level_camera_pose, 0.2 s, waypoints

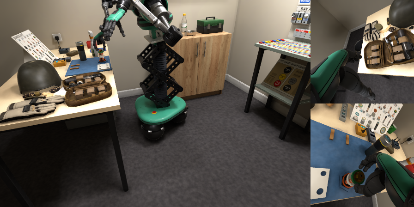R -459 337 1477, 0 100 -1, -98 1 20, 43, tips 15 18 124, 24 75 125, 6 76 125, -10 41 66, -21 39 59. L -229 175 1039, 0 100 -1, 69 1 73, 96, tips 15 12 123, 21 -106 124, 4 -106 125, -12 -107 122, -28 -104 102. Base. Camera 1207, -3 51 86, 100 5 0
R385584619500600499402501520043t500500500i500500500m500500500r500500500l500500500 L443544510500600499569501573096t500500500i500500500m500500500r500500500l500500500 B500500500

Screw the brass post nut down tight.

R386584620500600499404500471043r500500499
